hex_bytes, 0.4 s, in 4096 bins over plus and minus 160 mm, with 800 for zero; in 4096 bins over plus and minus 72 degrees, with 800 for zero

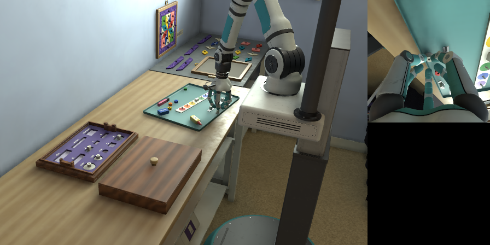R 205 820 1702, 0 100 -1, 28 1 96, 25, tips 0 -20 146, 19 -6 147, 12 16 147, -12 16 146, -20 -6 146. Base. Camera 866, 2 48 88, 100 -4 0

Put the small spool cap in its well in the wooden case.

8127F6809800800800D80800800800800800800800800800800800800800800800800800800
